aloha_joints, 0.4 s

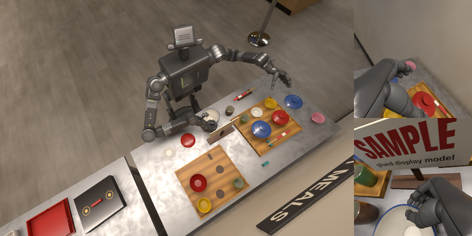R joints 42 37 -77 126 -154 55 -65, 322 47 58, -19 78 -60, 94 -4 -35, 8, tips 15 35 124, 21 58 125, 4 58 125, -13 59 121, -28 56 110. L joints -24 43 49 132 41 -63 90, 382 492 252, 80 -33 -50, -38 -92 0, 96, tips 15 10 124, 21 -103 125, 4 -103 125, -13 -104 122, -28 -102 103. Torso joints 351. Base. Camera 649 -327 1215, -40 12 -91, 48 87 -10
[-0.419, 0.743, 0.851, 2.300, 0.709, -1.093, 1.569, 1.00, 0.015, 0.010, 0.124, 0.021, -0.103, 0.125, 0.004, -0.103, 0.125, -0.013, -0.104, 0.122, -0.028, -0.102, 0.103, 0.734, 0.654, -1.343, 2.191, -2.683, 0.956, -1.129, 0.08, 0.015, 0.035, 0.124, 0.021, 0.058, 0.125, 0.004, 0.058, 0.125, -0.013, 0.059, 0.121, -0.028, 0.056, 0.110, 0.351, 0.000, 0.000, 0.000]

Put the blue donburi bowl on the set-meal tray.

[-0.419, 0.743, 0.851, 2.300, 0.709, -1.093, 1.569, 1.00, 0.015, 0.010, 0.124, 0.021, -0.103, 0.126, 0.004, -0.103, 0.125, -0.013, -0.104, 0.121, -0.028, -0.102, 0.104, 0.734, 0.654, -1.343, 2.191, -2.683, 0.955, -1.129, 0.00, 0.015, 0.040, 0.124, 0.021, 0.051, 0.125, 0.004, 0.058, 0.125, -0.012, 0.052, 0.121, -0.027, 0.053, 0.109, 0.351, 0.000, 0.000, 0.000]
